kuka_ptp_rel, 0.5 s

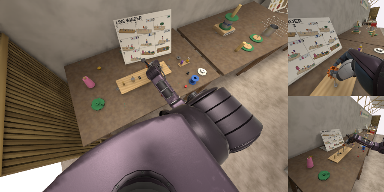R joints -1 19 -2 112 -18 -70 103, 496 -301 128, 67 14 -73, 21 -98 0, 3, tips 14 29 104, 14 52 105, 5 38 52, -9 36 47, -18 35 42. Torso joints 791. Base. Head -30 66. Camera 102 -32 669, 35 -20 -91, -50 -87 0

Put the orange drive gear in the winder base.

PTP_REL {A1 -0.93, A2 3.13, A3 -0.64, A4 -0.44, A5 4.84, A6 1.43, A7 -1.25}
GRIP(0.0)
